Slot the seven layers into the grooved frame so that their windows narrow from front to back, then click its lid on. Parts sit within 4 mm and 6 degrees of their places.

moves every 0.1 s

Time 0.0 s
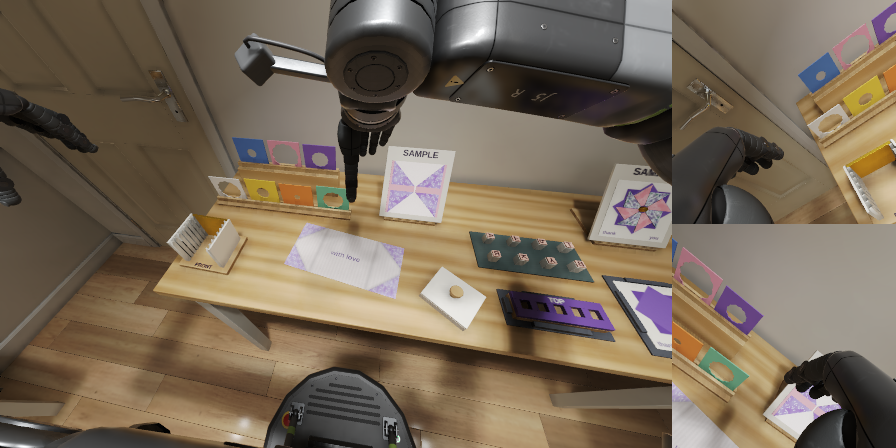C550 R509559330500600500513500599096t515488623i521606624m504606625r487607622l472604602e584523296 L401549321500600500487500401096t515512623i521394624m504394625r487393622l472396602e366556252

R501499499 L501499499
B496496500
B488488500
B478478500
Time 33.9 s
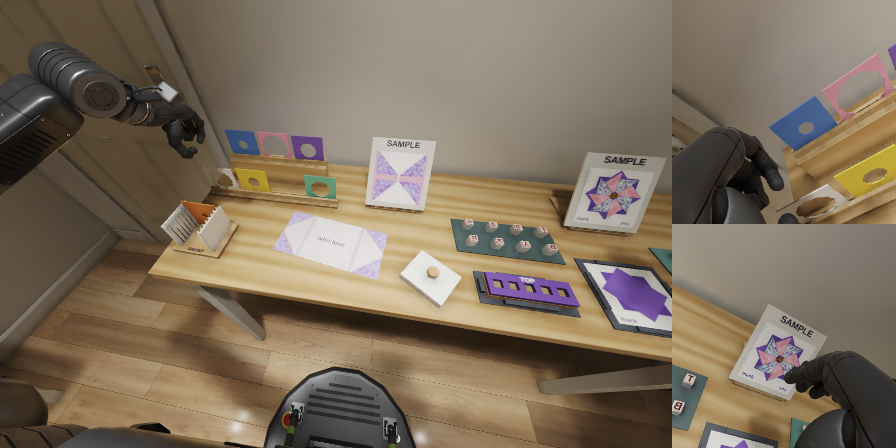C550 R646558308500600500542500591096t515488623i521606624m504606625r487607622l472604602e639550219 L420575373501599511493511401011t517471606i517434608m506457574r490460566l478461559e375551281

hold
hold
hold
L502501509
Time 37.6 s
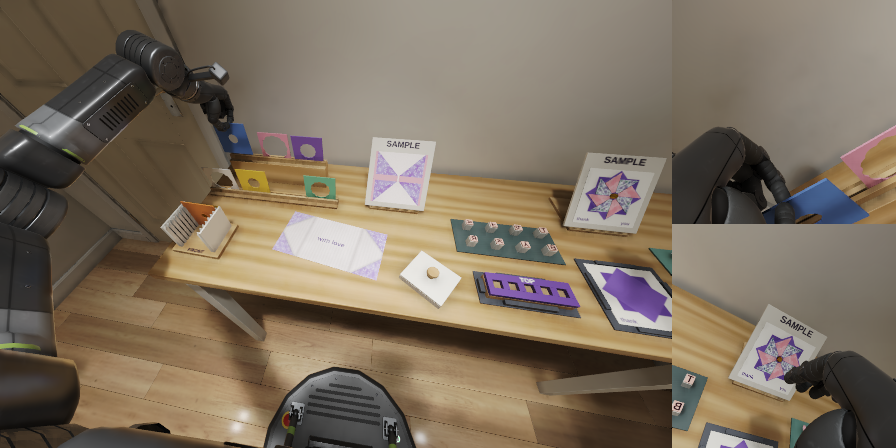C550 R646558308500600500542500591096t515488623i521606624m504606625r487607622l472604602e639550219 L429576399501599511492511401000t517462606i519449608m507457568r490460560l479460555e394551303

L487498446e461501462
L484500446m500500497r500499497l500499498
L483501446499501500500
L483501446499502500500
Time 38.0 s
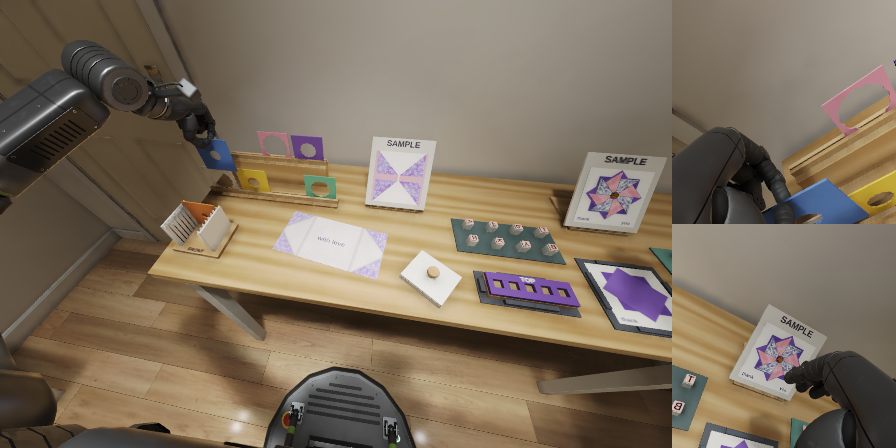C550 R646558308500600500542500591096t515488623i521606624m504606625r487607622l472604602e639550219 L423576378500599511491511401000t517462606i519449608m507457565r491459557l479459553e380551287

L483501446m500499498r499499499l500499498
L483501448499501499500
L483500449499501499500
L485500456m500499499r500498499
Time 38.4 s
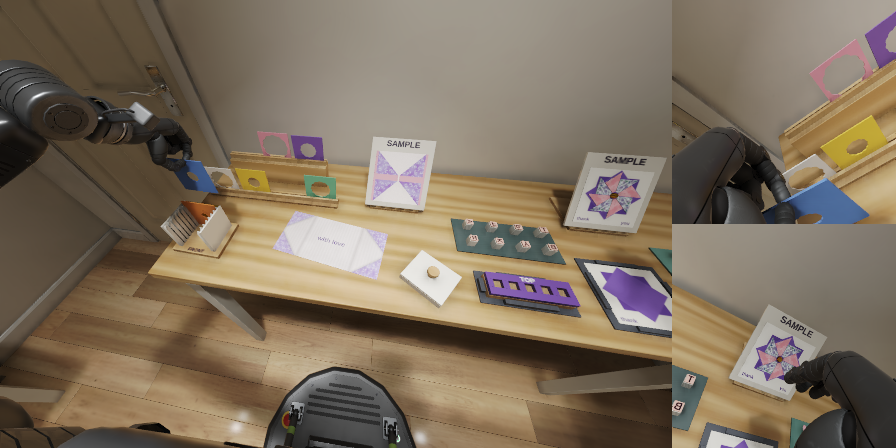C550 R646558308500600500542500591096t515488623i521606624m504606625r487607622l472604602e639550220 L417576358501599511490511401000t517462606i519449608m507455563r490459557l478459551e370552269

L489501465499501500500
L493501478
hold
hold
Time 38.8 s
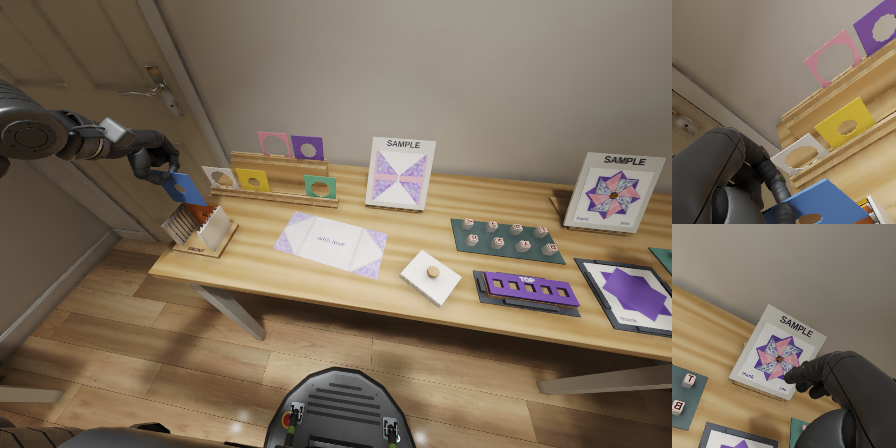C550 R646558308500600500542500591096t515488623i521606624m504606625r487607622l472604602e639550220 L414577350501599511489511401000t517462606i519449608m507455562r490457556l478459551e367552259

L500499501
hold
L500500500
L500507500501500500500
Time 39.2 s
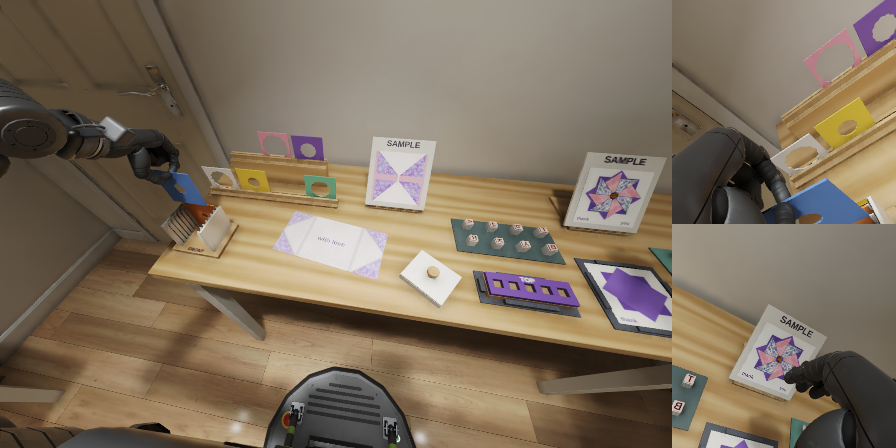C550 R646558308500600500542500591096t515488623i521606624m504606625r487607622l472604602e639550220 L414577350501599511489511401000t517462606i519449608m507455562r490457556l478459551e367552259

L500514500502499500500
L499519500
L500520500501499500500
L500520500
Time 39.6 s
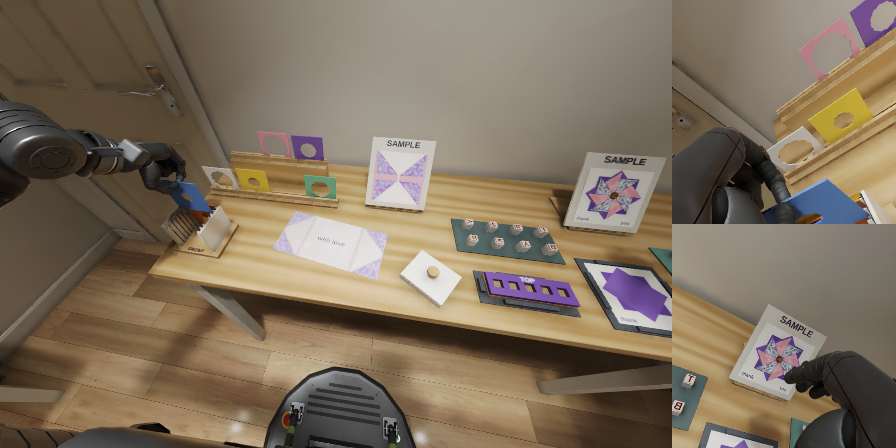C550 R646558308500600500542500591096t515488623i521606624m504606625r487607622l472604602e639550220 L414584350501599513490513401000t517462606i519449608m507455562r490457556l478459551e366553257

L500522500
L499526500
L500530500
L500529500
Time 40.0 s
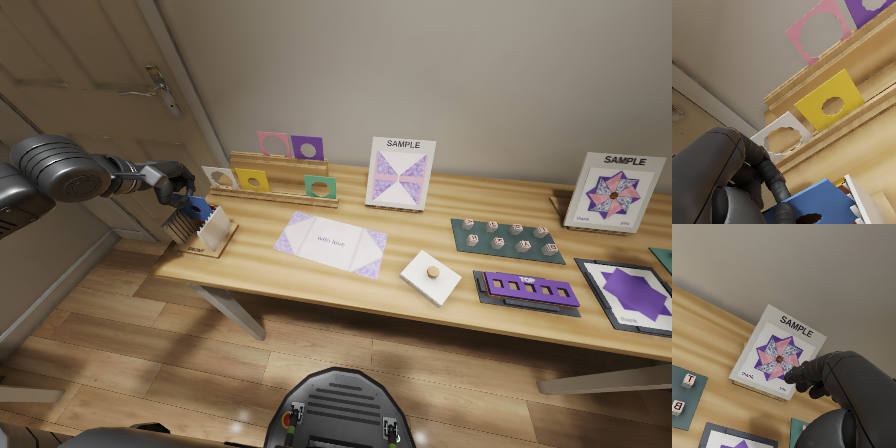C550 R646558308500600500542500591096t515488623i521606624m504606625r487607622l472604602e639550220 L414595350501599513490513401000t517462606i519449608m507455562r490457556l478459551e366553256

L500523500
L499513500
L500505500
hold
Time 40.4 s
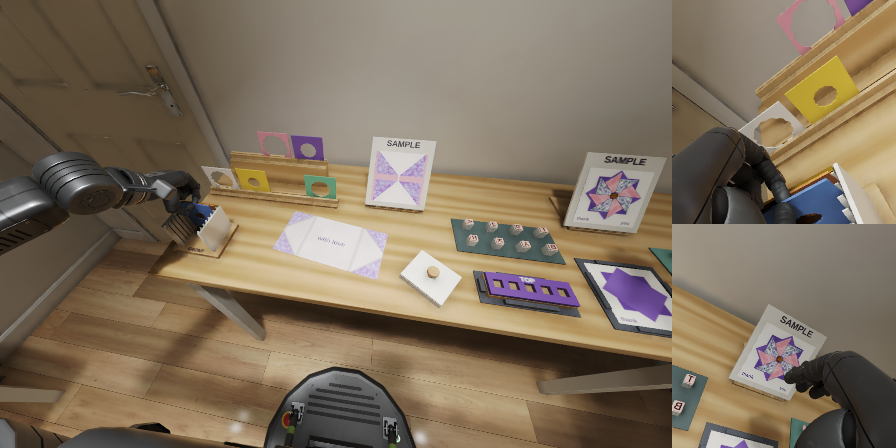C550 R646558308500600500542500591096t515488623i521606624m504606625r487607622l472604602e639550220 L414600350501599513490513401000t517462606i519449608m507455562r490457556l478459551e366554255

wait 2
Lt501495497i501506497
L500500500t500501500i500501500
Li500499500
L500498500t500502500i500498500
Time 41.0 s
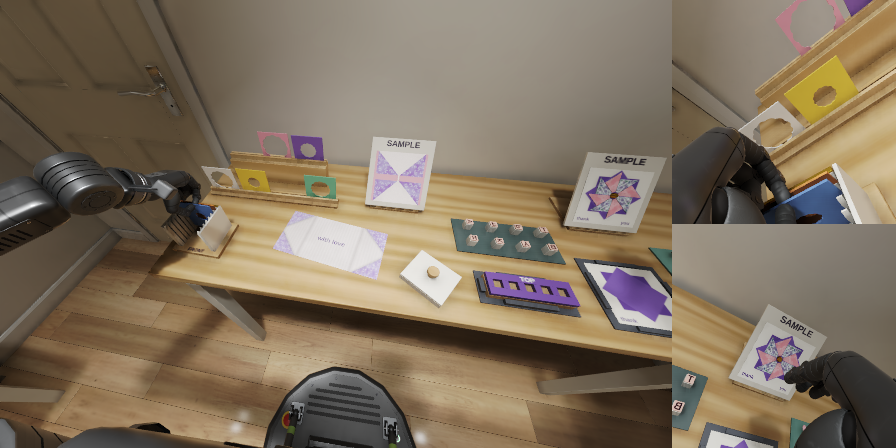C550 R646558308500600500542500591096t515488623i521606624m504606625r487607622l472604602e639550220 L414600350501599513490513401000t517464607i519449608m507455562r490457556l478459551e366554256

L501490501t500502500i500497500
L504482506t500503500i500497500
L513480517t500508501i499489500m500501504r500501504l500500502
L523485529500499500500t500509501i498488500m500502507l500501503e511502540
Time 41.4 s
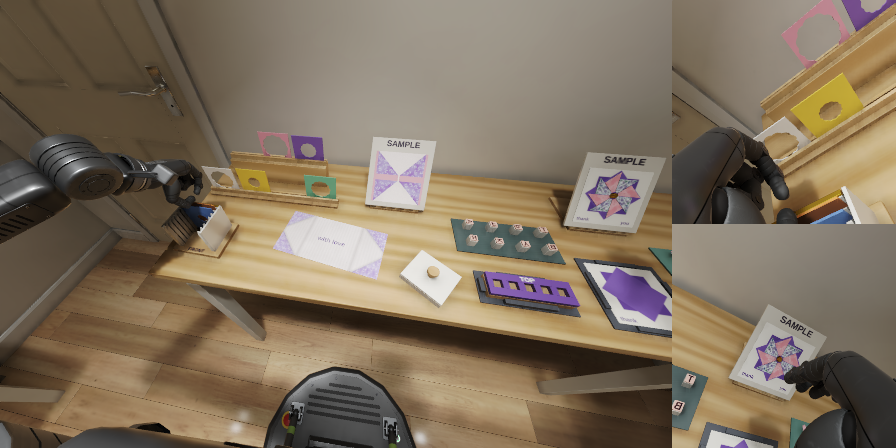C550 R646558308500600500542500591096t515488623i521606624m504606625r487607622l472604602e639550220 L418594355501599513490513401006t517469607i519441608m507455564r490458558l478459552e367554259

L530492539499499500500t500506501m500501508r500502507l501502506e517502551
L532496543t500501499m500501507
L534500543499499500500i500499499m500500505r500499503l500500503
L533501542r500500502l500500502
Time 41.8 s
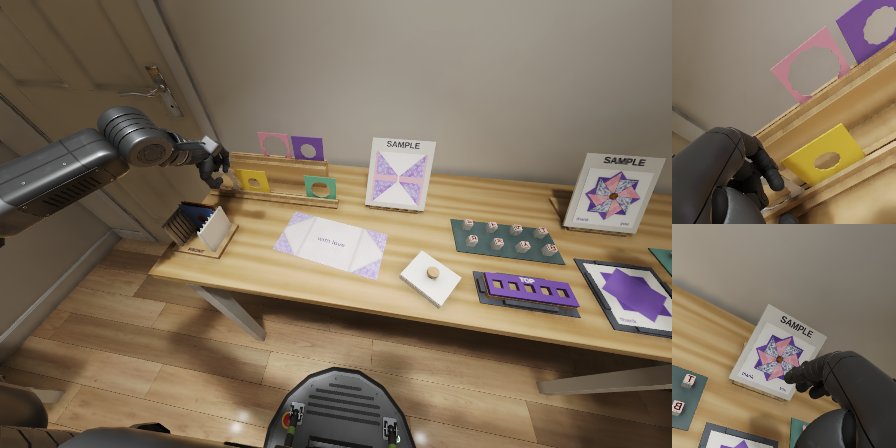C550 R646558309500600500542500591096t515488623i521606624m504606625r487607622l472604602e639550219 L429593369501599511491511401011t517472607i518435608m507457572r490459563l479460557e375556279

L528506541500499500500r500500502l500500502
L522511540500499500500r500501502l501501502
L513515531
L506515521m500500501r500501501
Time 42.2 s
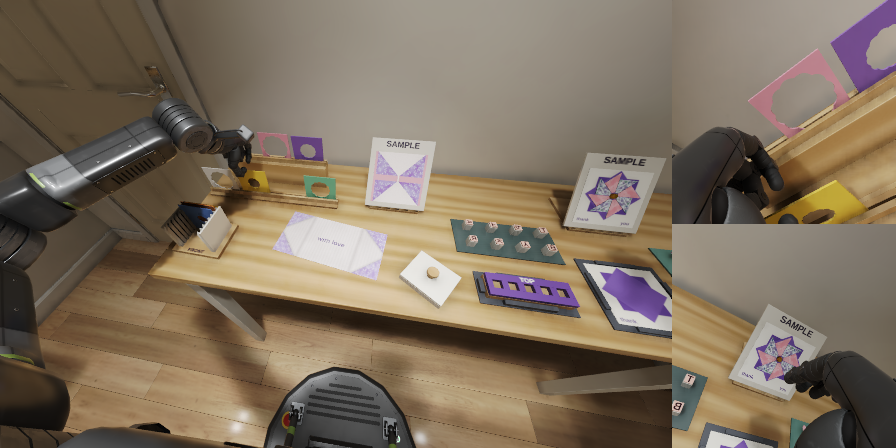C550 R646558309500600500542500591096t515488623i521606624m504606625r487607622l472604602e639550219 L439598385501599510493510401011t517472606i518435607m507457574r490459565l479461559e385558294

L500509509
L499503502
L499499499
hold
hold
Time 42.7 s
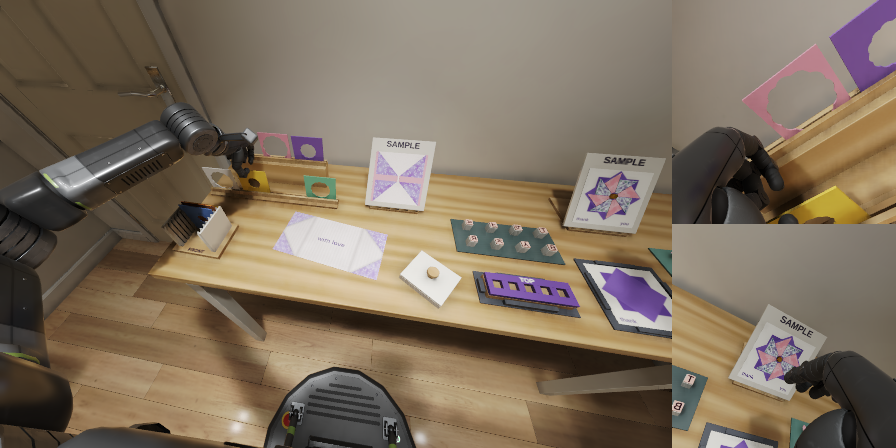C550 R646558309500600500542500591096t515488623i521606624m504606625r487607622l472604602e639550219 L439600387501599511493511401011t517472606i518435607m507457574r490460566l479461559e387559296

hold
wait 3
L499503498t500495500i500505500e499498499
L499507498e498499498
L499509498500501500500
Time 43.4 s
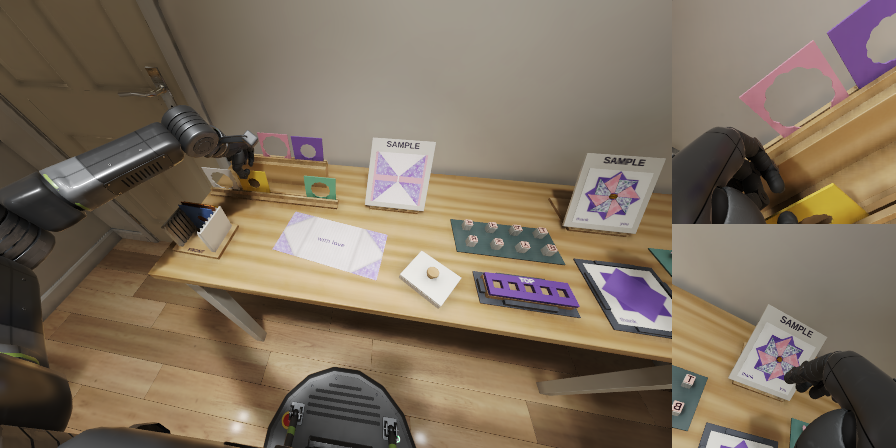C550 R646558309500600500542500591096t515488623i521606624m504606625r487607622l472604602e639550219 L439601387501599511493511401008t517470606i518437608m507457574r490460566l479461559e387559296

L500507499t500498500i500505500
L500504499i501505500
Lt500498500
Lt500497500i501505500
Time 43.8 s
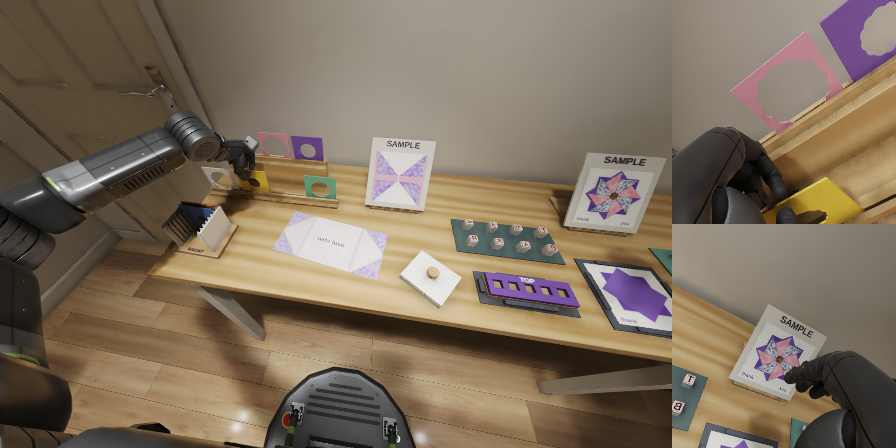C550 R646558308500600500542500591096t515488623i521606624m504606625r487607622l472604602e639550219 L439603386501599511492511401001t517466606i519443608m507457574r490460566l479461559e387560295

Lt500497500i500505500
Lt500497500
Lt500497500i500503500
Lt500497500
L499497499t500499499i500502499
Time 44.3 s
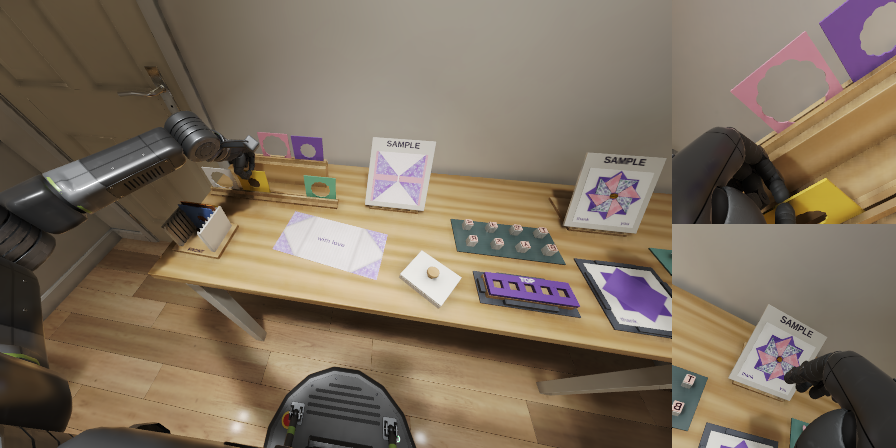C550 R646558309500600500542500591096t515488623i521606624m504606625r487607622l472604602e639550219 L439603386501599511492511401000t517463607i519448608m507457574r490460566l479461559e387560295

L499488499t501496496i501505496m500500498r500499498l500499498
L499477499t501492494i502509493m500500497r500500497l500500497
L499467494t501490494i502509494m500500497r500500497
L499463487t501490495i502509495m500500497r500500497l501500497
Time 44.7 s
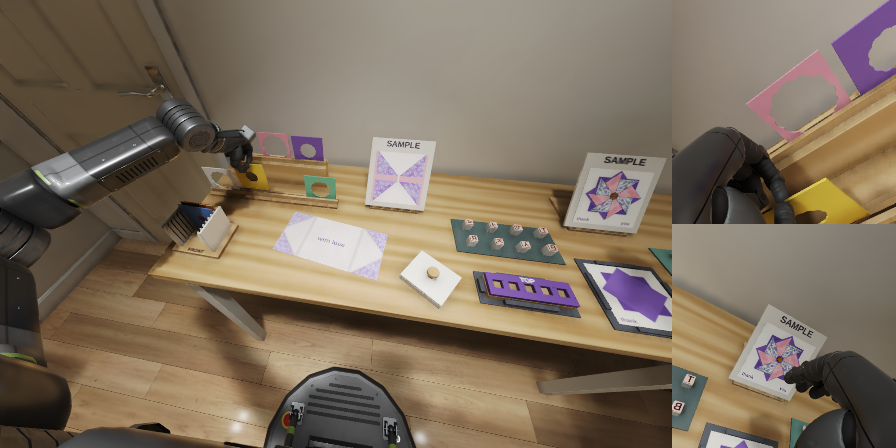C550 R646558308500600500542500591096t515488623i521606624m504606625r487607622l472604602e639550219 L439596386501599511492511401000t518462605i520449607m507457572r490460563l479461557e386557295

L497459476m500500497r500500497
L494458467i502510494m500500497r500500497l501499498
L487462460m500500497r500500497l500500498
L479471456e476489466
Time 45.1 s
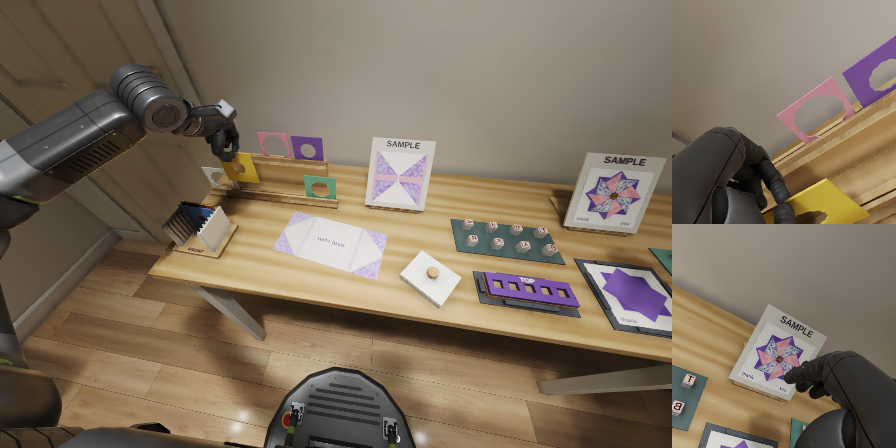C550 R646558309500600500542500591096t515488623i521606624m504606625r487607622l472604602e639550219 L437581374501599511492511401000t518462606i519449607m507456568r490460560l479460554e381553289

L469483455500501500500m500500497r500499497l500500498
L462492456
L459499458499502500500m500500497l500499499
L461501460
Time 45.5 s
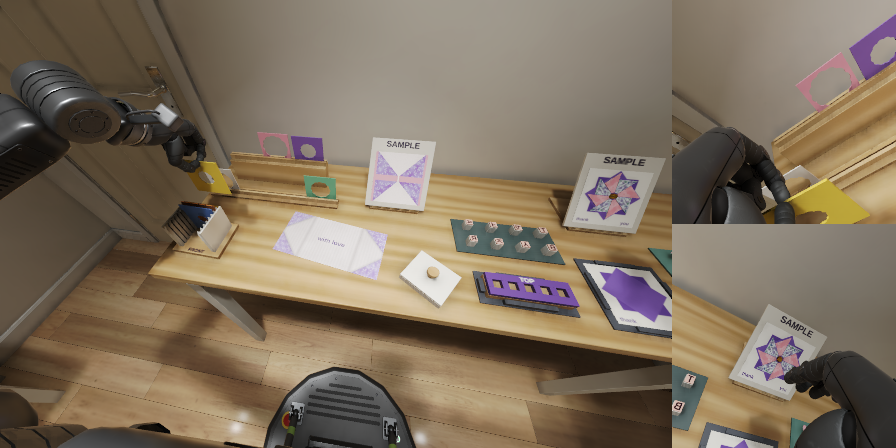C550 R646558309500600500542500591096t515488623i521606624m504606625r487607622l472604602e639550219 L423576357501599512491512401000t518462606i519449607m507456565r491459557l479460552e370552270

L469501468499502499500m500499498r499499499l500499499
L478501477
L488500488
L495500496r500499499l500499499
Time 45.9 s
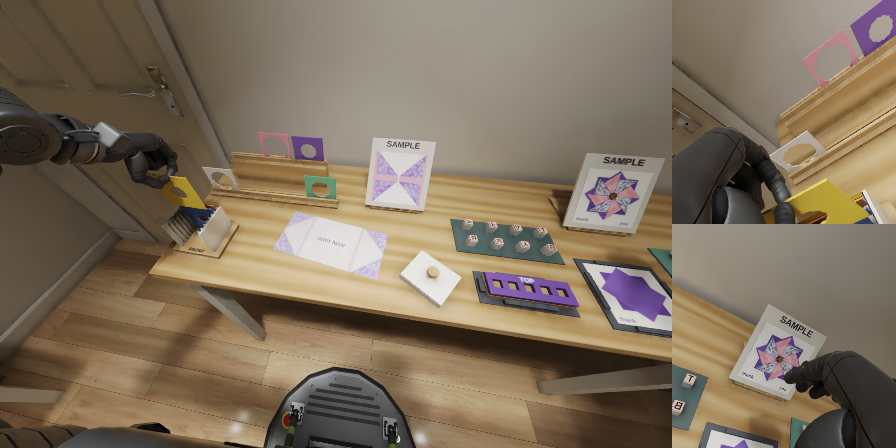C550 R646558309500600500542500591096t515488623i521606624m504606625r487607622l472604602e639550220 L414577348502599511489511401000t518462606i519449607m507455563r490458557l478459551e366552256

hold
hold
hold
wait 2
L500500501
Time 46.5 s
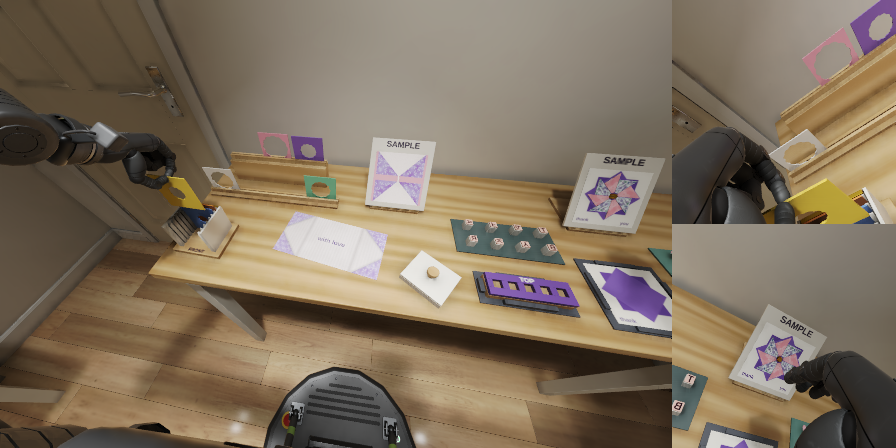C550 R646558309500600500542500591096t515488623i521606624m504606625r487607622l472604602e639550220 L414577347502599511489511401000t518462606i519449607m507455563r490458556l478458551e366552256

hold
hold
hold
L500506501501499501500
L500514501502499501500
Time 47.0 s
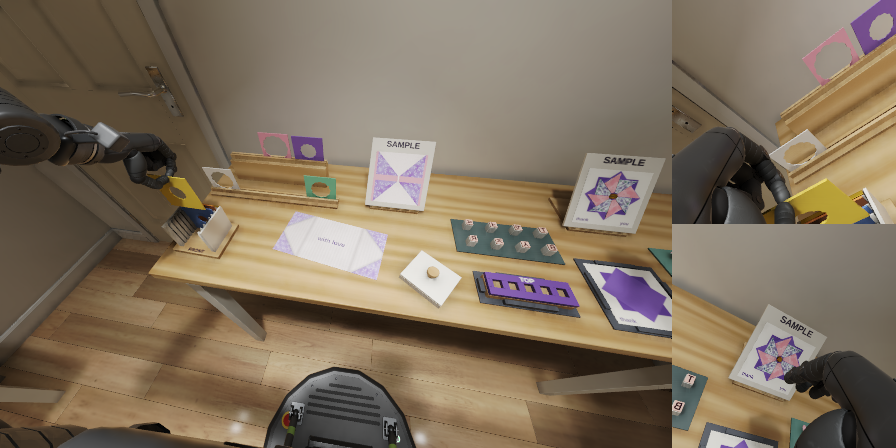C550 R646558309500600500542500591096t515488623i521606624m504606625r487607622l472604602e639550220 L414578348501599511489511401000t518462606i519449607m507455563r490458556l478458551e366552256

L500520501
L500520500
L500520500
L500522500
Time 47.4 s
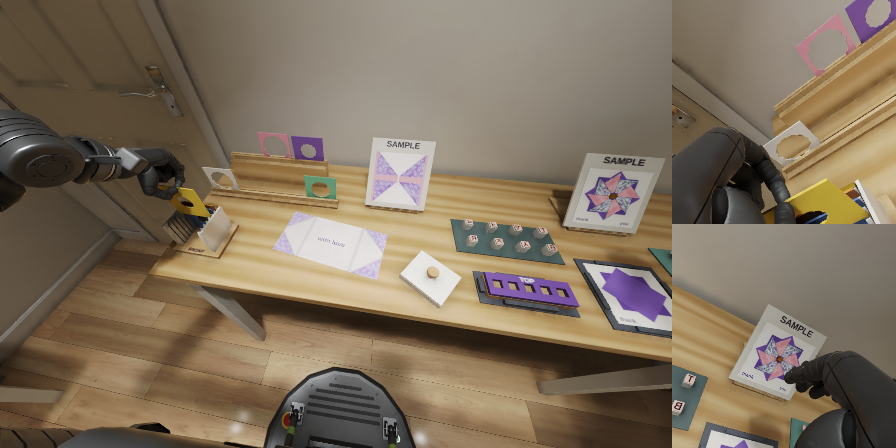C550 R646558309500600500542500591096t515488623i521606624m504606625r487607622l472604602e639550220 L414586348501599512490512401000t518462606i519449607m507455563r490458556l478458551e366552254

L500526500
L500530500
L499528500
L499524500
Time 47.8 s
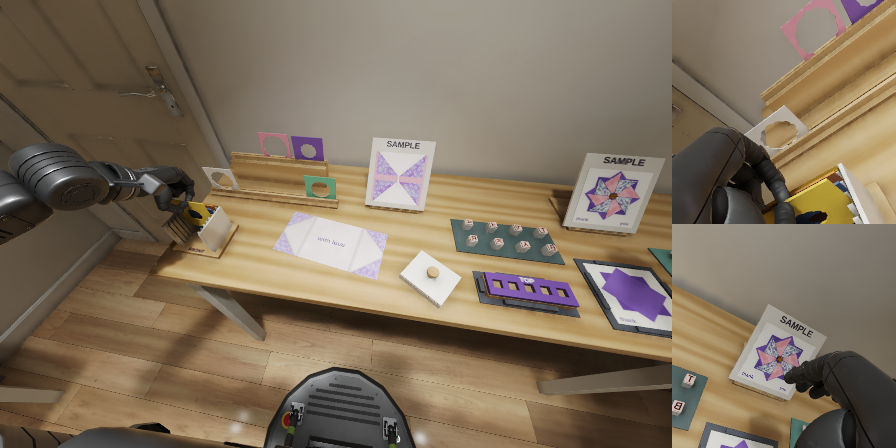C550 R646558309500600500542500591096t515488623i521606624m504606625r487607622l472604602e639550220 L414597348501599512490512401000t518462606i519449607m507455563r490458556l478458551e366553253

L500513500
L500505500
hold
L500499500
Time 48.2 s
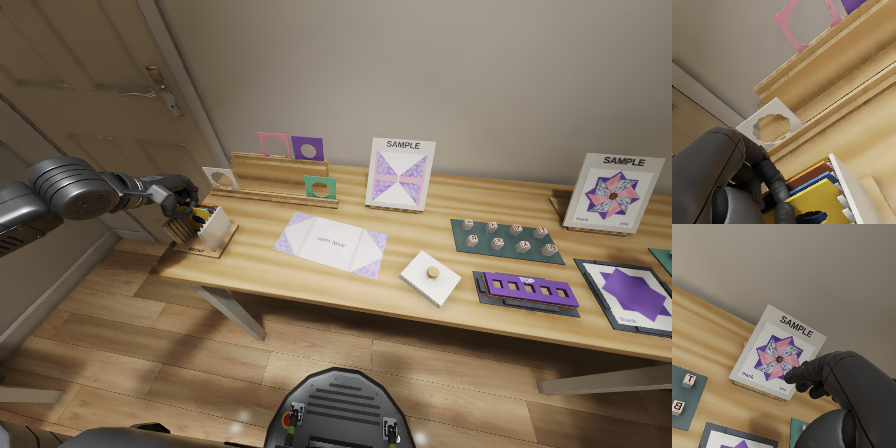C550 R646558309500600500542500591096t515488623i521606624m504606625r487607622l472604602e639550220 L414600348501599512490512401000t518462606i519449607m507455563r490458556l478458551e366553253

hold
hold
L500500500t501492496i501507495
Lt500497499i500503499
Lt500501500i499499500
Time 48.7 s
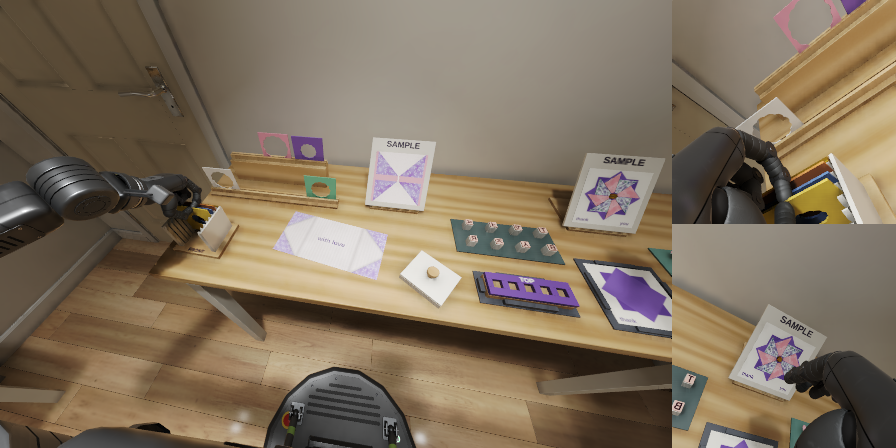C550 R646558309500600500542500591096t515488623i521606624m504606625r487607622l472604602e639550220 L414600348501599512490512401000t518462606i521449608m507455563r490458556l478458551e366553253

L500498501t500502500i498498500
L501488501t500503500i499498500
L505477504t500503500i500497500
L518472513t500506501i499493500m500500502r500501502l500501501
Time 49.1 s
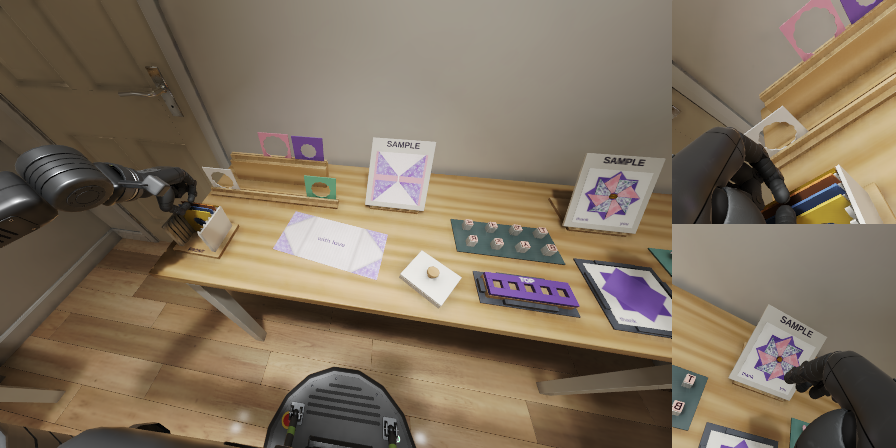C550 R646558309500600500542500591096t515488623i521606624m504606625r487607622l472604602e639550220 L415595349501599513490513401000t518465606i519446608m507455563r490458556l478458551e366553254

L532476523500499500500t500510501i499488500m500501506r500503503l501503503
L543482532t500507501m500502507r500502506l500501504e517501556
L547488535t500502500i499494500m499501507l500501503e522500558
L548490536m499500505r500500503l500500505e527498558
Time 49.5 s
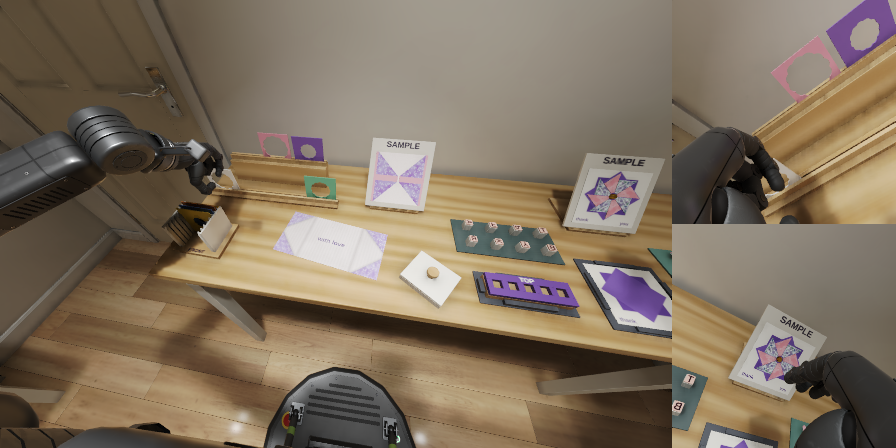C550 R646558309500600500542500591096t515488623i521606624m504606625r487607622l472604602e639550219 L430589359501599512491512401012t517473607i518435608m507457570r490460561l478460554e372554273

L548492534500499500500r500500502l501501504
L548491534m500499502r500500502l501500504
L548490534500499500500r500500502
L549490535m500500501r500500502
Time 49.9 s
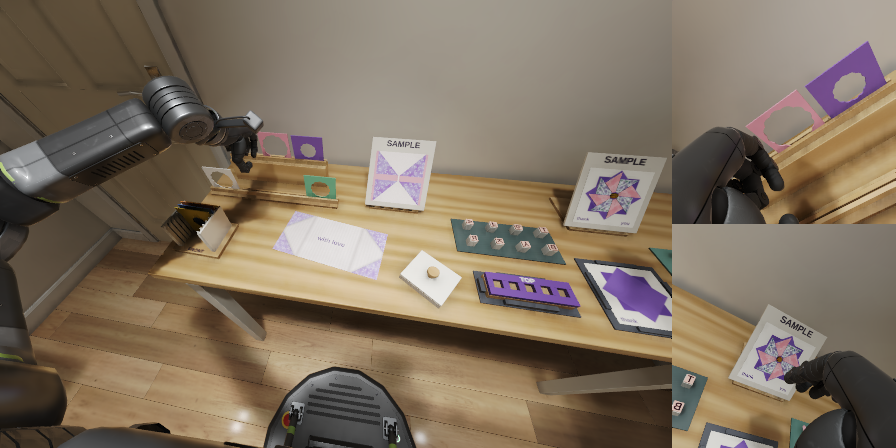C550 R646558308500600500542500591096t515488623i521606624m504606625r487607622l472604602e639550219 L451585375500599511492511401011t518472607i518435608m506456574r490460564l479461559e385553294

L548491535r500500502l500500501
L548491535500500500500e546492537
L547491534
L544492535500499499500
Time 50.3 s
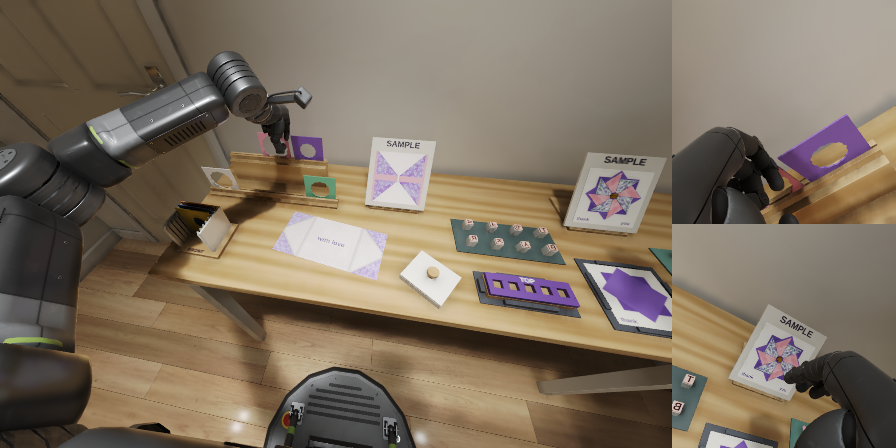C550 R646558308500600500542500591096t515488623i521606624m504606625r487607622l472604602e639550219 L470582389500599511492511401011t518472607i518435608m506457574r490460566l479461560e404550309

L540496535
L526501532
L513505526
L502505516
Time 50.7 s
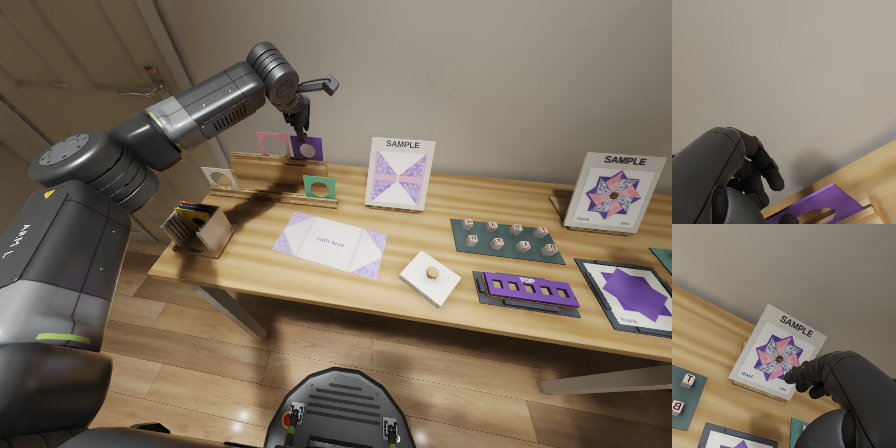C550 R645558308500600500542500591096t515488623i521606624m504606625r487607622l472604602e638550219 L480582400501599510493510401011t518472607i518435608m506457574r490460566l479461560e420550317

hold
hold
hold
hold
hold
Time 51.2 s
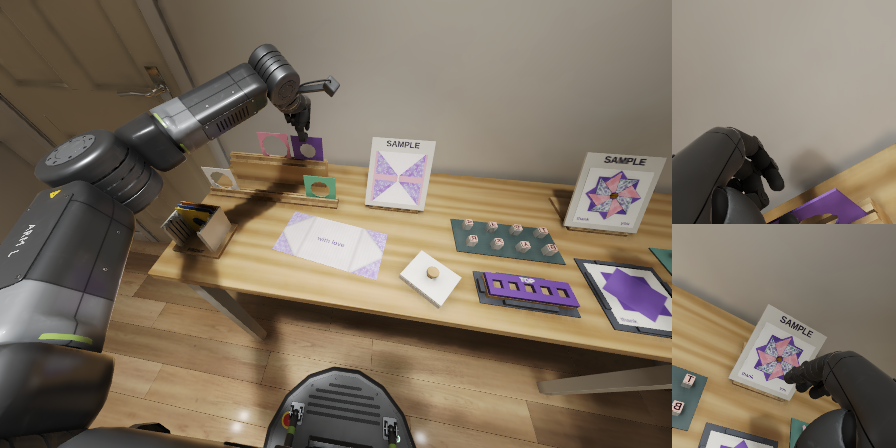C550 R645558308500600500542500591096t515488623i521606624m504606625r487607622l472604602e638550219 L480583401501599511493511401011t518472607i518435608m506457574r490460566l479461560e421551317

hold
L498499499
hold
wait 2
L499503498t500495500i500505500
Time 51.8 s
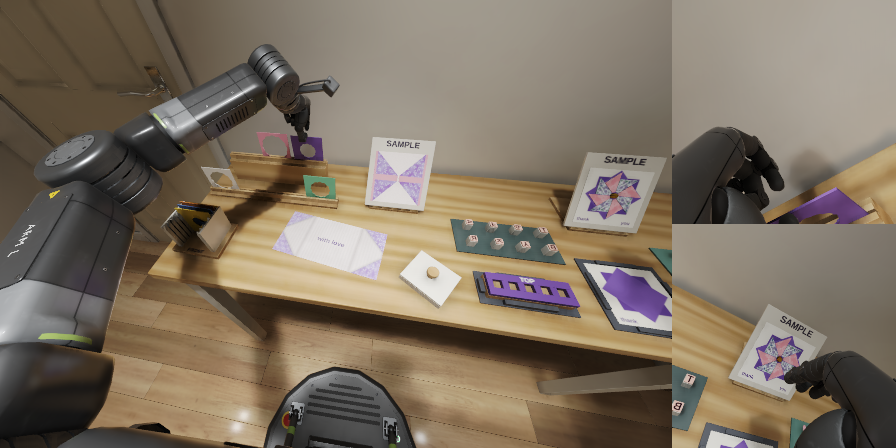C550 R645558308500600500542500591096t515488623i521606624m504606625r487607622l472604602e638550219 L480583401501599511493511401011t518472607i518435608m506457574r490460566l479461560e421551317

L498508497500501500500
L498510498i500505500
L498508499i501505500
Lt500499500i501505500
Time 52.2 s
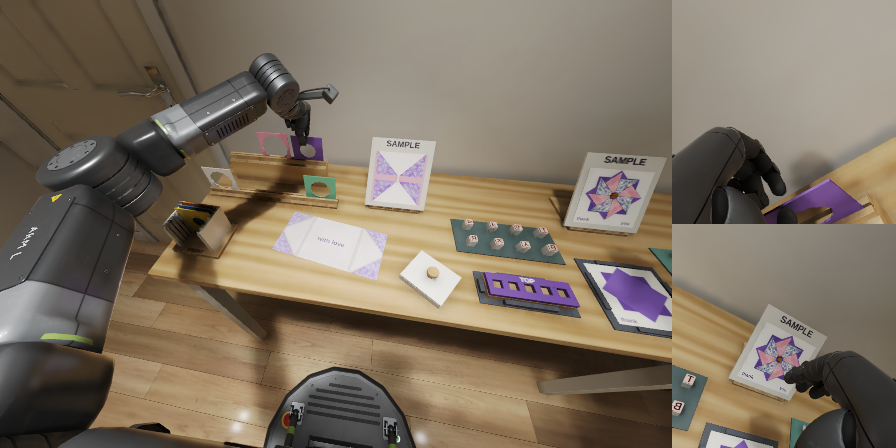C550 R645558308500600500542500591096t515488623i521606624m504606625r487607622l472604602e638550219 L480586401501599511492511401003t518467607i518440608m506457574r490460566l479461560e420552317

L499501499t500498500i501505500
Lt500497500i500505500
Lt500497500i500505500
Lt500497499i500504499
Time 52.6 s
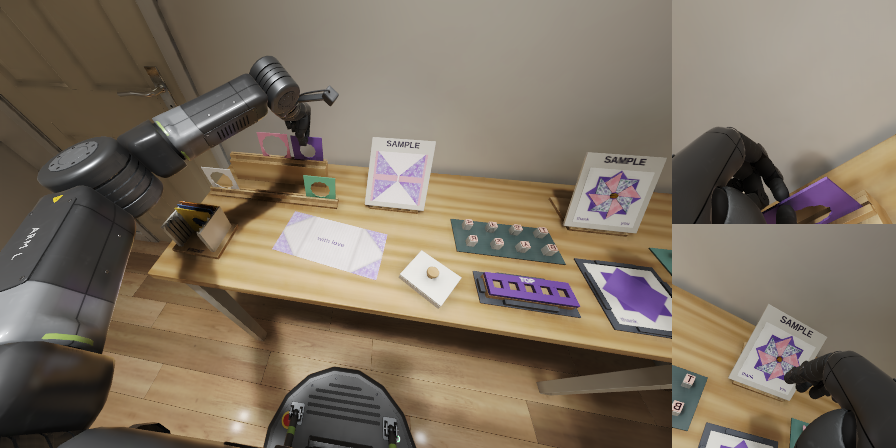C550 R645558308500600500542500591096t515488623i521606624m504606625r487607622l472604602e638550219 L480587401501599511492511401000t518464607i519445608m506457574r490460566l479461560e420553317

Lt500497499
L499498499t500497500
L499496499t500499499i500502499
L499487499t500496497i501506497m500500498r500499498l500500498e501491500
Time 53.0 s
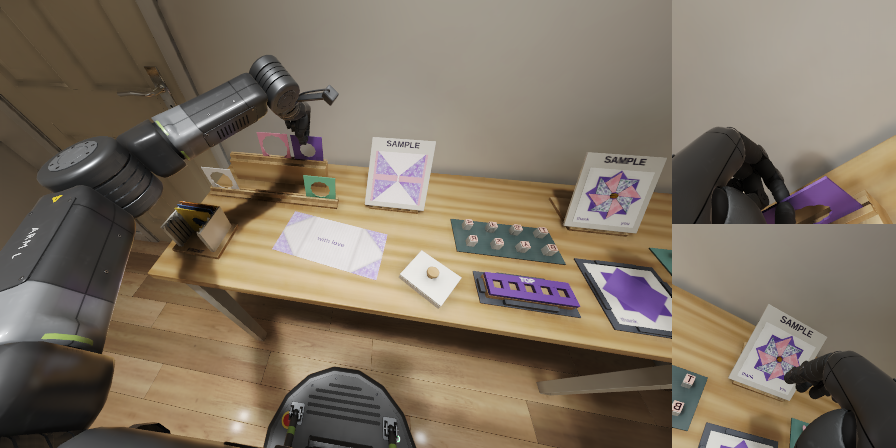C550 R645558308500600500542500591096t515488623i521606624m504606625r487607622l472604602e638550219 L480586401501599511492511401000t518462606i519448608m506457574r490460566l479461560e420553317

L499478497t501492494i502510494m500500497r500500497l501500497
L498473488t501491495i502510494m500500497
L496475475t501490495i502510494m500500497r500500497l501499497
L489483461m500500497r500500497
